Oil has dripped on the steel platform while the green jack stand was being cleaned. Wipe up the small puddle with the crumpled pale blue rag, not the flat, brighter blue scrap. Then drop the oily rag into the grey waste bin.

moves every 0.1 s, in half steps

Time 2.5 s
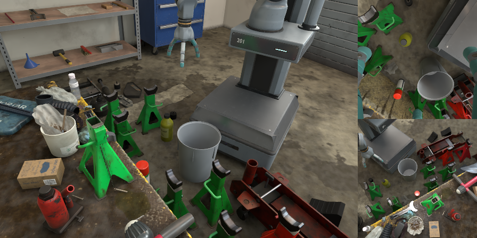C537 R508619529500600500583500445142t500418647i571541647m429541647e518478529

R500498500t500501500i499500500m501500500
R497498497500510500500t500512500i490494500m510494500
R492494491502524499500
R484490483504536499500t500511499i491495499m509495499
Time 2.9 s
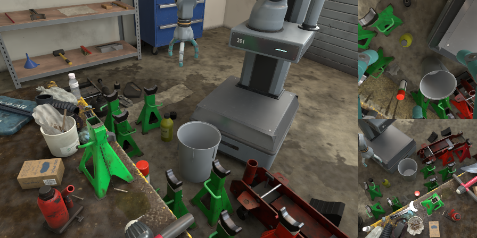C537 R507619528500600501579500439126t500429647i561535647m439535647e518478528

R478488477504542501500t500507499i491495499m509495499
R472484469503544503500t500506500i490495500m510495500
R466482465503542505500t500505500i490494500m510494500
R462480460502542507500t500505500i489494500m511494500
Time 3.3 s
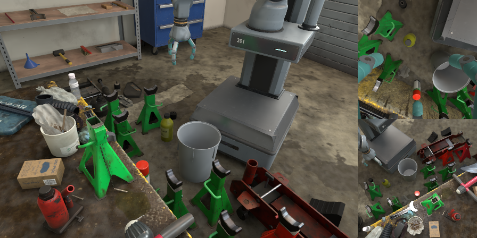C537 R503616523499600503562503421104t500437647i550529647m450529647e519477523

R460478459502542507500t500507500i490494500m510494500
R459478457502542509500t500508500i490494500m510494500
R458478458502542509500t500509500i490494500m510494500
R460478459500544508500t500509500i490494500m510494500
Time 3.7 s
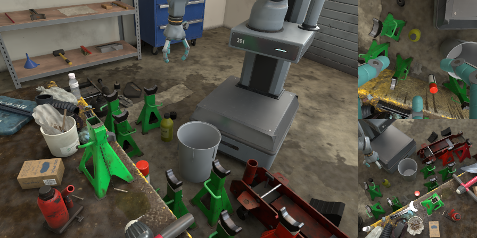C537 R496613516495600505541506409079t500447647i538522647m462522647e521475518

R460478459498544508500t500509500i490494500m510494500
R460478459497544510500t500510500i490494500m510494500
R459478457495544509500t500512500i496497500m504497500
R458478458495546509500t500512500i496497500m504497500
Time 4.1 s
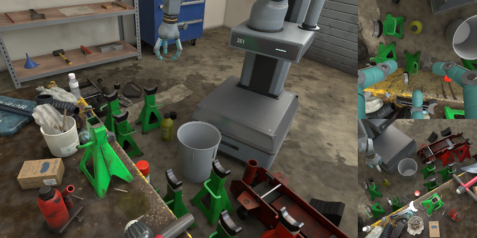C537 R489610510492600505515506401056t500460647i529517647m471517647e523474513

R458478458495546509500t500512500i497498500m503498500
R460478459495546509500t500503499i494497498m506497498
R460478459493546508500t500511496i481490493m519490493
R460478459491546508500t500505499i494497498m506497498
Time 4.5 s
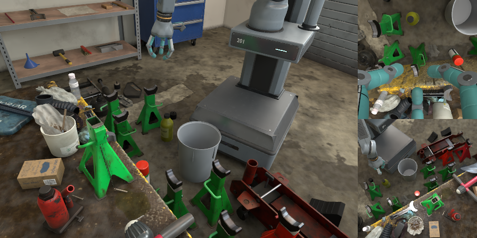C537 R482606503488599504488503401032t500471644i518511643m482511643e524474509

R458478458491546508500t500514496i487492494m513492494
R459478457491546508500t500498503i510505504m490505504
R460478459491546508500t500496502
R460478459489546509500t500493503
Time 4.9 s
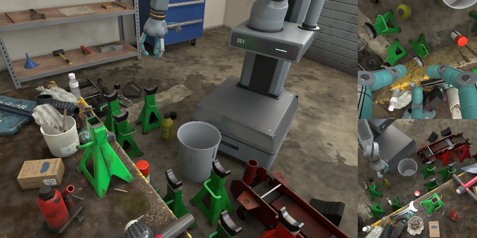C537 R475603496485599503463497407038t500472646i523513646m477513646e524474506

R460478459487548509500
R458478458487548509500
R460478459488548507500
R458478458488546507500
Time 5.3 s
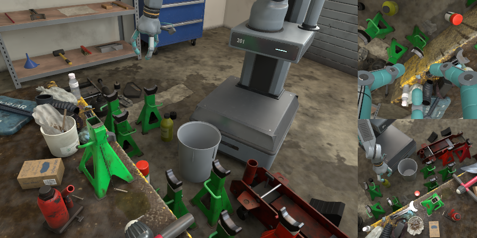C537 R468599489481598501439489422044t500470647i526515647m474515647e525475504

R460478459486546506500
R458478458485546508500
R459478461483546508500
R460478459484546506500
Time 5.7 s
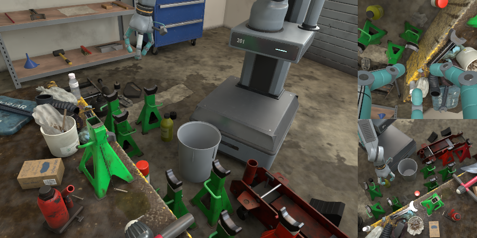C537 R461596482477597498421480442044t500470647i526515647m474515647e524476501

R460478459484546506500
R460478459482546505500
R458476458482546505500
R457476460482546505500
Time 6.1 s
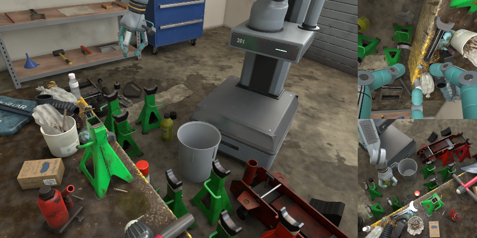C537 R454592475474596495409474467044t500470647i526515647m474515647e524478499

R460478459482546505500
R460478459480546505500
R460478459478546504500
R459478461478546504500
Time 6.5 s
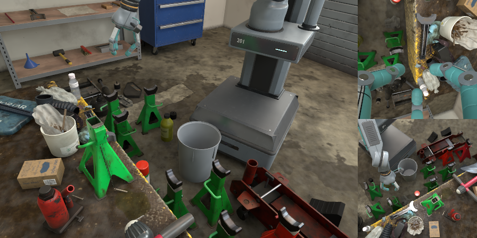C537 R447589468470595492405470496044t500470647i526515647m474515647e523480497

R459478461478544504500
R460478459478544504500
R460476459476544503500
R460476459476544503500
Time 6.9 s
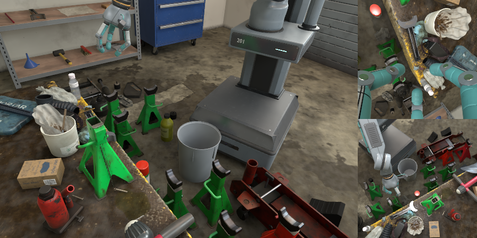C537 R440585461466593488408469524044t500470647i526515647m474515647e521483495

R460478459476542503500
R460478459476542503500
R459478461474542503500
R461480463474542503500
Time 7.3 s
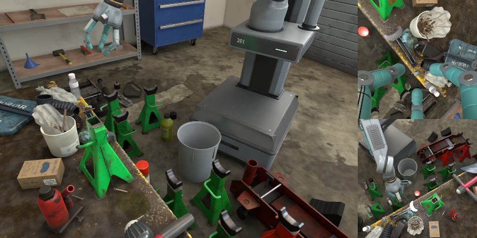C537 R433582454461591484417473550044t500470647i526515647m474515647e520487493

R466482467473542500500
R471482471473542498500
R478486477474542496500
R486490485480532496500
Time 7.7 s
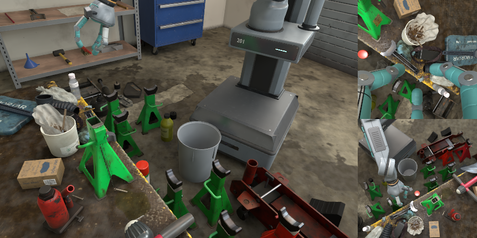C537 R428580449458589481432483571044t500470647i526515647m474515647e519490492

R492494493488520499500
hold
R500496500
hold
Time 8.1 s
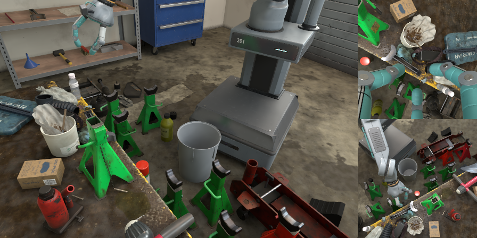C537 R427579449458588480436486576044t500470647i526515647m474515647e518491491

hold
hold
hold
hold
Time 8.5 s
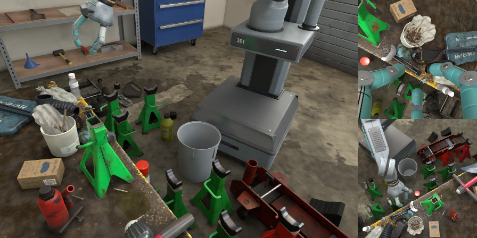C537 R427579449457588480436486576044t500470647i526515647m474515647e518490491

R502496501
hold
hold
hold
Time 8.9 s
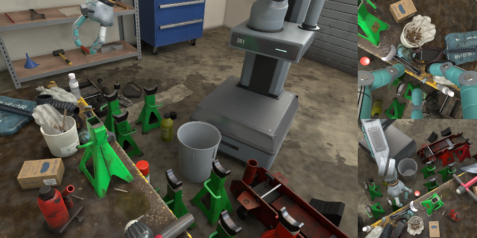C537 R427579449457588480436486576044t500470647i526515647m474515647e518490491

hold
R500502500
R500512500e500514500
R502524501e500526500
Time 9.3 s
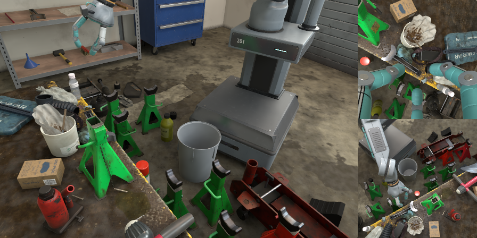C537 R427580448457588480436486576044t500470647i526515647m474515647e518491491

R502536501e502540501
R502546501e502550501
R500556500e500558500
R499566502e498562499
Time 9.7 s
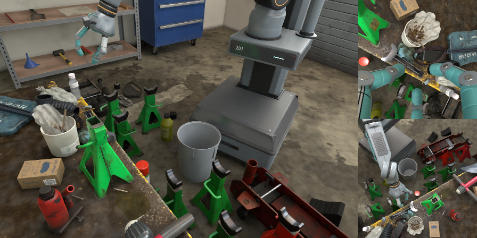C537 R427589448457588480436486576044t500470647i526515647m474515647e518498491

R499564502e496562499
R501560502e498558499
R502554501e500556500
R502554501e500556500
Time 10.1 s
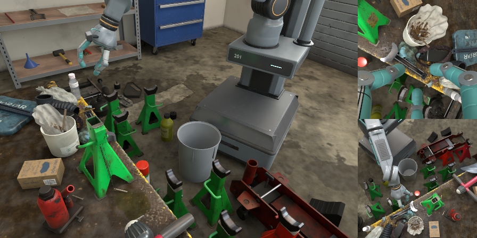C537 R427599449457588480436486576044t500470647i526515647m474515647e518508491

R502554501e500556500
R500556500e500556500
R500552500e500554500
R500550500e500552500
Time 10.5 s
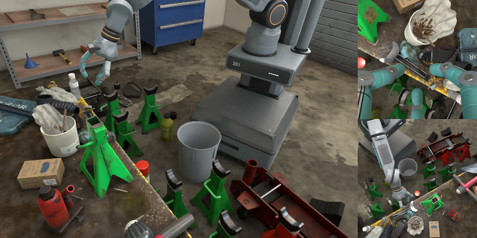C537 R427608449457588480436486576044t500470647i526515647m474515647e518518491

R502548501e500550500
R502546501e500550500
R502550501e500552500
R500548500e500552500
